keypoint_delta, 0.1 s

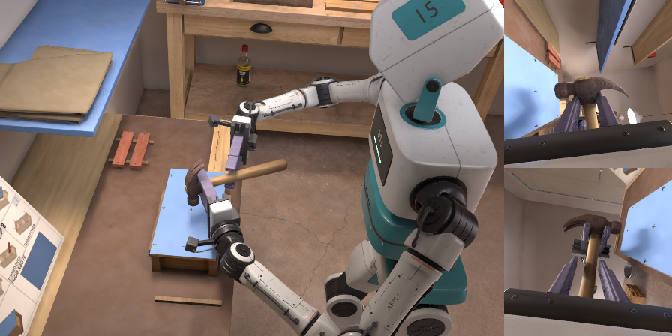R 4 921 1008, -15 1 -99, 0 100 1, 46. L -67 929 993, -36 -2 93, -2 -100 -3, 31. Base. Camera 1974, 4 66 75, 100 -6 0

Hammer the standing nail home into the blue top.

R506500533500500500500500500 L500498500502531502500469500 B500500500
